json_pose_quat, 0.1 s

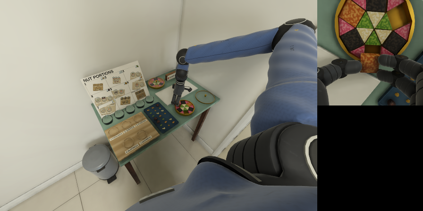R 644 -487 847, 0 0 -100, -61 79 0, 26, tips 0 -26 159, 15 23 160, -15 23 160. Base. Camera 125 -46 1536, 59 -32 -74, -47 -88 0
{"arm": {"position": [0.644, -0.487, 0.847], "rotation": [0.001, 0.321, -0.947, 0.001], "gripper": 0.026, "thumb": [0.000, -0.026, 0.159], "index": [0.015, 0.023, 0.160], "middle": [-0.015, 0.023, 0.160]}, "base": [0.000, 0.000, 0.000]}

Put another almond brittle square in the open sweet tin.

{"arm": {"position": [0.631, -0.491, 0.842], "rotation": [0.001, 0.322, -0.947, 0.000], "gripper": 0.012, "thumb": [0.000, -0.016, 0.154], "index": [0.015, 0.016, 0.157], "middle": [-0.015, 0.015, 0.157]}, "base": [0.000, 0.000, -0.001]}
